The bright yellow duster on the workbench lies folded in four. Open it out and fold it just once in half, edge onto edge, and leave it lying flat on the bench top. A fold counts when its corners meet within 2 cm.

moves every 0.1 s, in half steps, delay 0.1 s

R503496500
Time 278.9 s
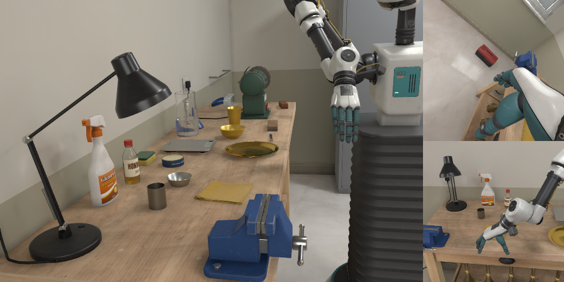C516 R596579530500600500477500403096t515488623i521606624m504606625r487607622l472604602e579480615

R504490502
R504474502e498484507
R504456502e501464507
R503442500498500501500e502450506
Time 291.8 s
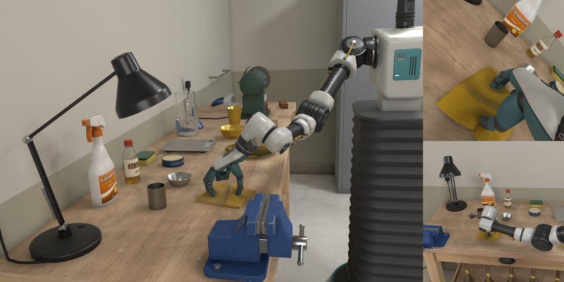C516 R503620531499600500401499512064t514508624i523585625m507589625r490541564l479539558e583577588

R503466500499486498500t501502500
R500448497499474498500m500498500
R499452496499466498500t500492500i500508500m500504500r500500502l500500501
R499474496502462499500t500486500i500514500m500510500
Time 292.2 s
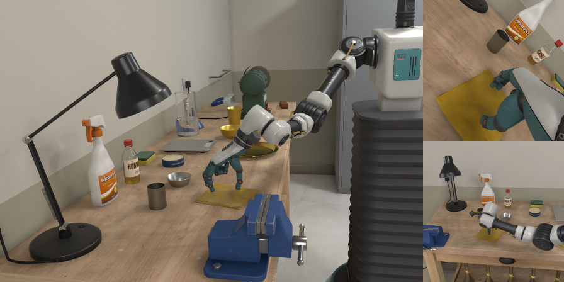C516 R503614530500600500400500500062t515509624i523585625m507588625r490541564l479539558e581578591

R501490494502460499500i500512500
R499492493500460500500
R499492493500460500500
R499490493500460500500
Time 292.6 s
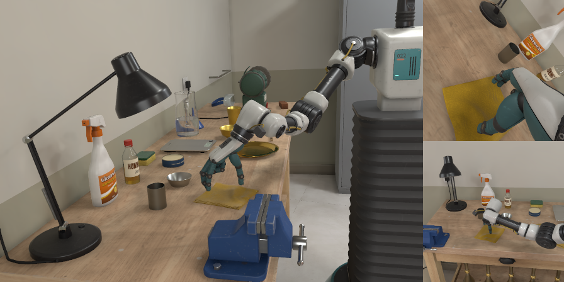C516 R503612528501600501404501474087t515496624i524598625m507598625r490541566l478539559e578579595

R499490493500460500500
R501494494502460499500
R499492493502460499500
R499492493499460498500
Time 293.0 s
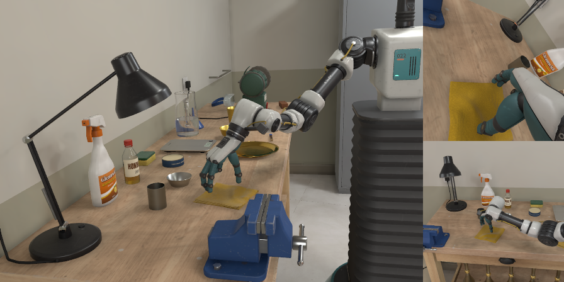C516 R502611527501600502414502449088t515495624i524598625m507598625r490541566l478539559e575578598

R499492493499460498500
R499492496500460500500
R501490494500460500500
R501492494499460498500
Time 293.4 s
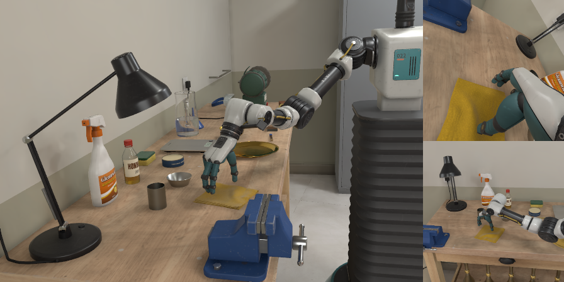C516 R501611525501600502432502427088t515495624i524598625m507598625r490541566l478539559e572575600

R501492494497460500500
R501492494497462500500
R501490494497462503500
R501492494497464503500
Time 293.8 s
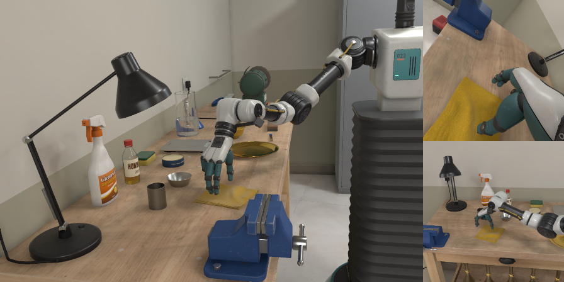C516 R501610524501600501453502412088t515495624i524598625m507598625r490541566l478539559e570571599

R503494497497478503500
hold
hold
hold
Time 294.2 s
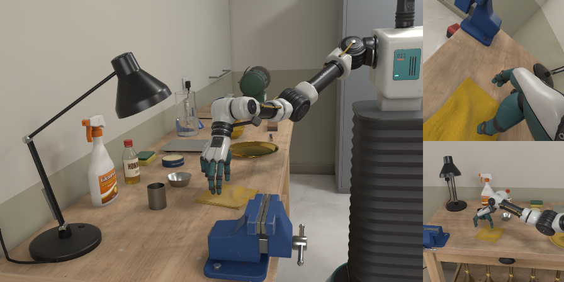C516 R501610523500600500466500406088t515495624i524598625m507598625r490541566l478539559e568568598

hold
hold
hold
R505492503
R507492505
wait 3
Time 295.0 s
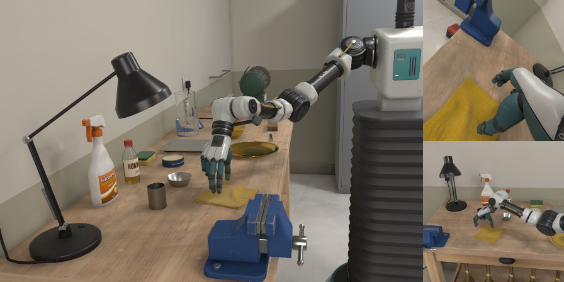C516 R501609523500600500465500406088t515495624i524598625m507598625r490541566l478539559e568569599

Rt500506500i497498500m497498500
Rt500522500
Rt500536500i498498500
Rt500530500
Rt500520500m500499501
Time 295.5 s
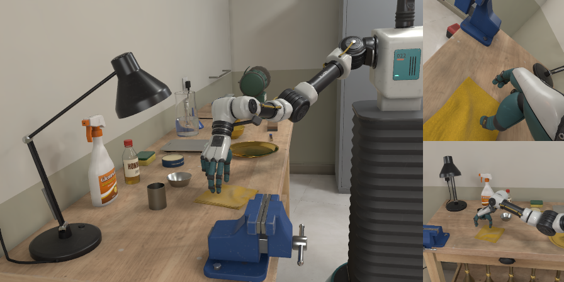C516 R501609523500600500465500406066t515515625i521596625m504597625r490541566l478539559e568569599

Rt500509500
hold
hold
hold
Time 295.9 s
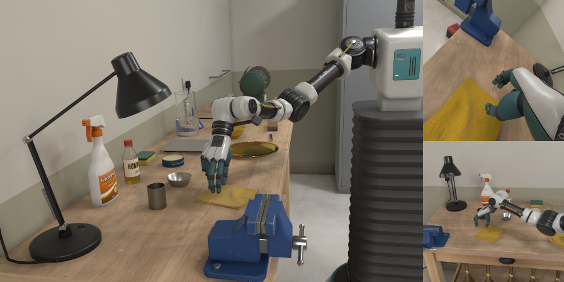C516 R501609523500600500465500406046t515535625i521596625m504596626r490541566l478539559e568569599

R499496506497510500500
R496502508496518501500
R495520509496522501500
R496534508497520503500
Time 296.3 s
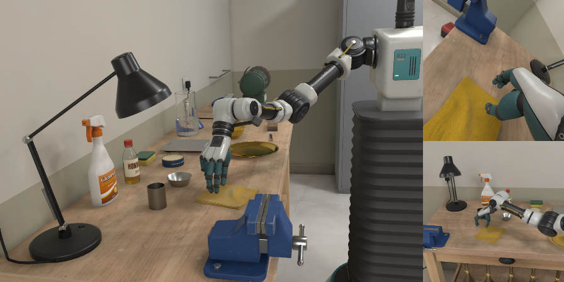C516 R500610524499600498458498409046t515535625i521596625m504596626r490541566l478539559e568570600

R499528506
hold
hold
hold
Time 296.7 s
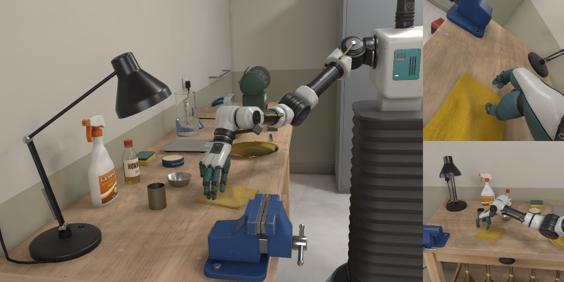C516 R499615524499600497452497412046t515535625i521596625m504596626r490541566l478539559e569573602

R504496502
hold
R503502500
R503508500
R503512500
R501512502
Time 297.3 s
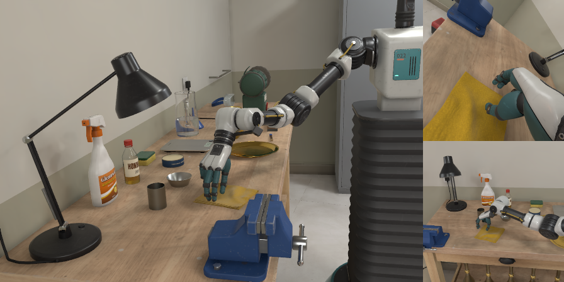C516 R499617524499600497452497412046t515535625i521596625m504596626r490541566l478539559e570573601

R500510500
R501510502
R503506500
hold
